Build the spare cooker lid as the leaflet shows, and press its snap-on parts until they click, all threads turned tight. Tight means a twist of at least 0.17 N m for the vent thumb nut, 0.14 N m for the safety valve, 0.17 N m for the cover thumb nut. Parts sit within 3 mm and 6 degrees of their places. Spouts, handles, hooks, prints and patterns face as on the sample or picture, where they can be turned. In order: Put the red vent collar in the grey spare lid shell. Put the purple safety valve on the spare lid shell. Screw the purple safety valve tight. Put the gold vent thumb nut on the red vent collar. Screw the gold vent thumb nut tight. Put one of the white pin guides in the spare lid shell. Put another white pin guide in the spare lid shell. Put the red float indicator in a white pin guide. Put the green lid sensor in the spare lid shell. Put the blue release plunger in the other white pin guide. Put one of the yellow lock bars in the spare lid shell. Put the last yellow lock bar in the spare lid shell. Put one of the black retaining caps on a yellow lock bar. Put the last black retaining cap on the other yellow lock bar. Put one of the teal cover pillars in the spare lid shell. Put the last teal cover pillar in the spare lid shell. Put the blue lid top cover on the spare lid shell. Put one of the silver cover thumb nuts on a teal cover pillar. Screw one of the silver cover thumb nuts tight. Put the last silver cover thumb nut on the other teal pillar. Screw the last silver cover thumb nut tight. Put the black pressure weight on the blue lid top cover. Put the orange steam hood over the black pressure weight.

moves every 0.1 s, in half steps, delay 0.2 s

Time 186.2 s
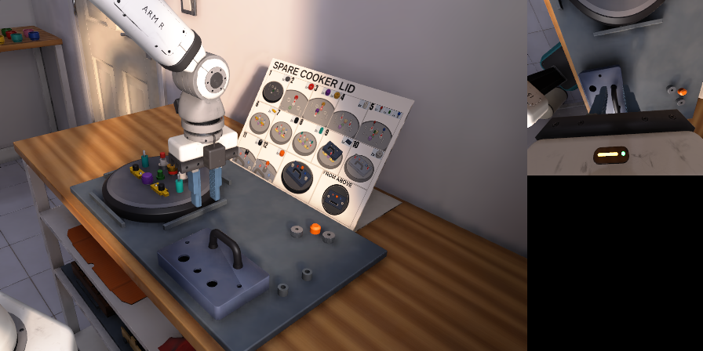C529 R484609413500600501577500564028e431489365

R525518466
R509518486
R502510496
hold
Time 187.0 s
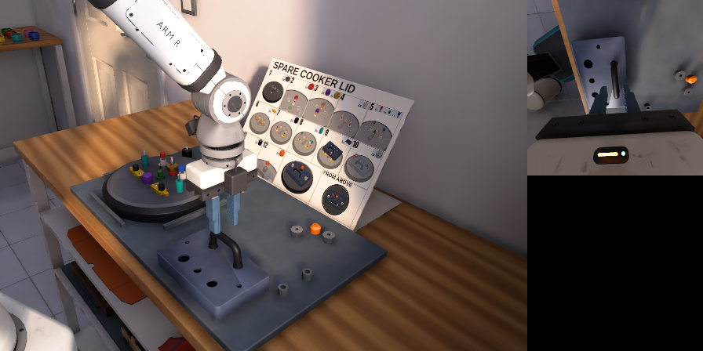C529 R490613405500600500574500567028e435490364

R503510500
R503522500
R503532500
R500536500
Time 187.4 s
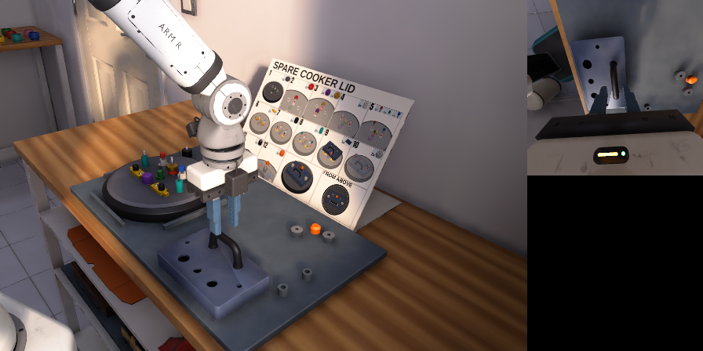C529 R490615405500600500574500567028e437491365

R500530500
R500520500
hold
hold
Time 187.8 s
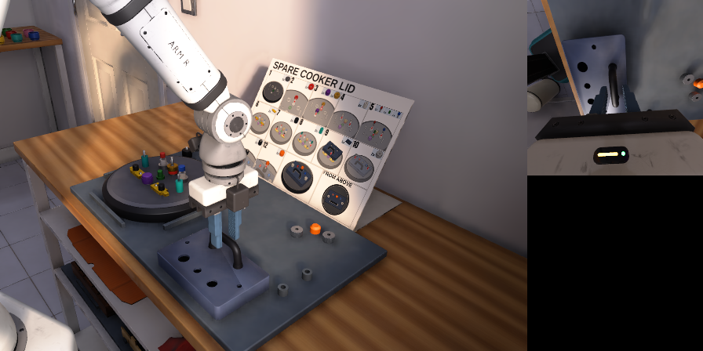C529 R491622405500600500574500567028e441493368

R500500500500500500472
hold
hold
hold
hold
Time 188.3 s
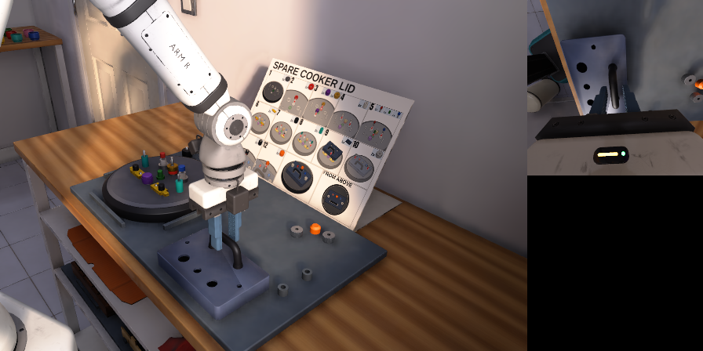C529 R491622405500600500574500567023e441493368

hold
hold
hold
R500486500
R497468502498504501500
